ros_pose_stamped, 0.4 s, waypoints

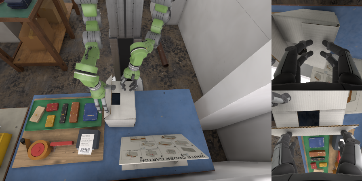R 510 -139 1056, 0 12 -99, 100 -4 0, 126, tips 17 -76 146, 18 74 146, -18 75 146, -18 -74 146. L 419 -5 1020, 27 -23 -93, 2 97 -23, 25, tips 18 22 147, 18 -18 147, -18 -18 146, -18 18 147. Base. Camera 816 -21 1713, -47 8 -88, 8 100 5
right_pose: {position: {x: 0.5099, y: -0.1393, z: 1.0564}, orientation: {x: -0.718, y: -0.693, z: -0.043, w: 0.044}}
right_gripper: {position: 0.1261}
right_thumb: {thumb_x: 0.0172, thumb_y: -0.0762, thumb_z: 0.1459}
right_index: {index_x: 0.0184, index_y: 0.0741, index_z: 0.1464}
right_middle: {middle_x: -0.0184, middle_y: 0.0745, middle_z: 0.1465}
right_ring: {ring_x: -0.0184, ring_y: -0.0745, ring_z: 0.1463}
left_pose: {position: {x: 0.4193, y: -0.0053, z: 1.0199}, orientation: {x: -0.004, y: 0.983, z: -0.118, w: 0.138}}
left_gripper: {position: 0.0245}
left_thumb: {thumb_x: 0.0182, thumb_y: 0.0221, thumb_z: 0.1475}
left_index: {index_x: 0.0184, index_y: -0.0184, index_z: 0.1468}
left_middle: {middle_x: -0.0184, middle_y: -0.0178, middle_z: 0.1464}
left_ring: {ring_x: -0.0184, ring_y: 0.0184, ring_z: 0.1466}
base: {forward: 0.0000, left: 0.0000, turn_left: 0.000}

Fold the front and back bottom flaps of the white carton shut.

right_pose: {position: {x: 0.5116, y: -0.1168, z: 1.0273}, orientation: {x: -0.722, y: -0.691, z: -0.005, w: 0.001}}
right_gripper: {position: 0.1201}
right_thumb: {thumb_x: 0.0204, thumb_y: -0.0718, thumb_z: 0.1477}
right_index: {index_x: 0.0184, index_y: 0.0737, index_z: 0.1465}
right_middle: {middle_x: -0.0184, middle_y: 0.0744, middle_z: 0.1465}
right_ring: {ring_x: -0.0184, ring_y: -0.0744, ring_z: 0.1464}
left_pose: {position: {x: 0.4196, y: -0.0050, z: 1.0092}, orientation: {x: -0.006, y: 0.983, z: -0.124, w: 0.138}}
left_gripper: {position: 0.0274}
left_thumb: {thumb_x: 0.0194, thumb_y: 0.0259, thumb_z: 0.1495}
left_index: {index_x: 0.0184, index_y: -0.0187, index_z: 0.1467}
left_middle: {middle_x: -0.0184, middle_y: -0.0179, middle_z: 0.1461}
left_ring: {ring_x: -0.0184, ring_y: 0.0187, ring_z: 0.1464}
base: {forward: 0.0001, left: 0.0000, turn_left: 0.000}
